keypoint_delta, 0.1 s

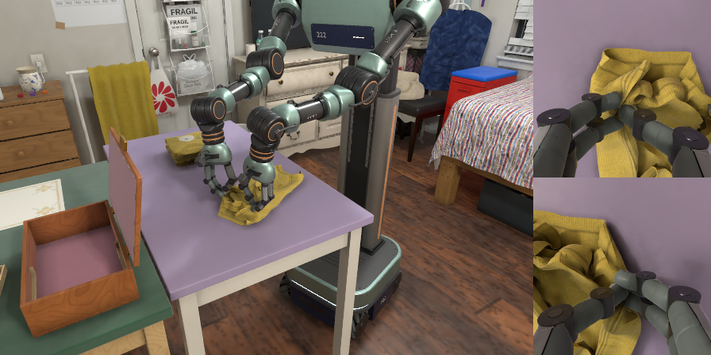R -139 523 928, 9 99 -10, -90 12 42, 0, tips 0 -3 142, 12 1 143, -12 6 145. L -49 523 859, -17 98 12, -80 -21 57, 0, tips 0 5 143, 12 -8 145, -12 -5 144. Base. Camera 563, -1 46 89, 100 3 0

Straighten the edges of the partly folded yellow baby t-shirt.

R495495507502498495502499495t500517489i500488494m500482491 L501499499t500480488i500518491m500516492 B500500500
